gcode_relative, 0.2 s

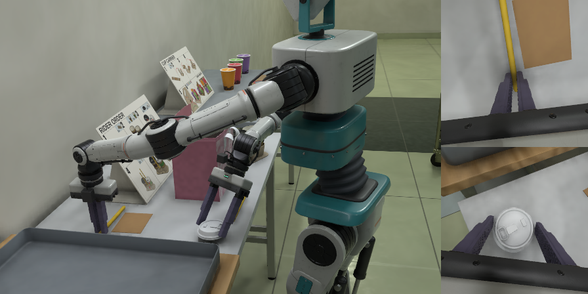R 266 275 35, 14 55 -82, 97 -25 0, 85. L 573 418 14, 2 -6 -100, -95 -33 0, 10. Base. Camera -485 1319 775, 52 -77 -36, -84 -54 -5

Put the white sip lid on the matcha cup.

T1 G91 G1 X0.4 Y-0.3 Z5.4 A0.0 B0.0 C0.0 S84.7
T2 G91 G1 X0.0 Y0.0 Z0.0 A0.0 B0.0 C0.0 S8.2
